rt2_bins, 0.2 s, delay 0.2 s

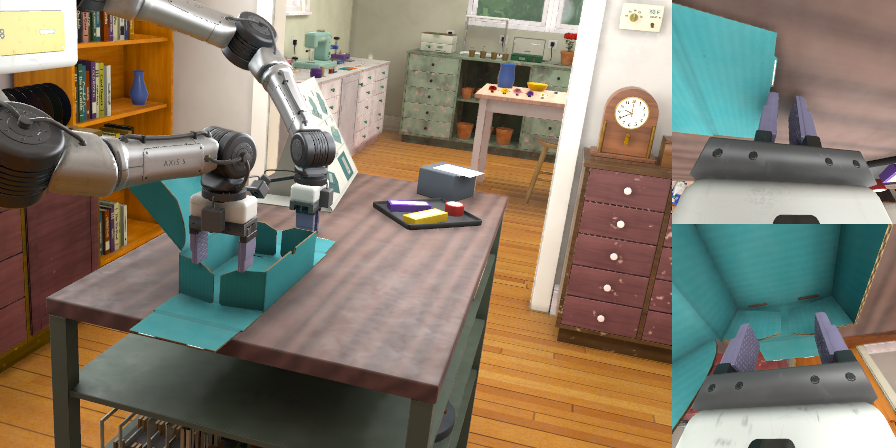R 489 -42 942, 1 0 -100, 100 0 1, 69. L 494 360 876, 0 1 -100, 1 100 1, 17. Base. Camera 966 -1058 1371, -26 91 -31, 95 30 8

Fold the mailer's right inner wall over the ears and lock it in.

0 128 128 128 128 128 128 64 128 125 137 128 128 128 206 128 128 128
